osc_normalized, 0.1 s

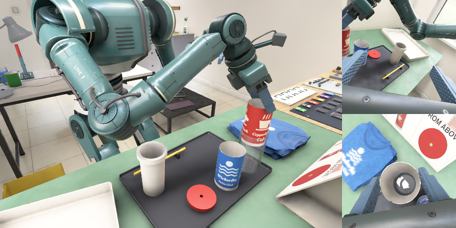R 556 -27 221, 45 34 -82, 61 -79 1, 64. L 325 105 286, 22 -96 -19, -96 -25 13, 110. Base. Camera 599 -548 435, -46 75 -47, 85 53 0

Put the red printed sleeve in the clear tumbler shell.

[-0.004, -0.004, -0.094, 0.000, 0.000, 0.000, -0.12, 0.000, 0.000, 0.000, 0.000, 0.000, 0.000, -1.00, 0.000, 0.000, 0.000]
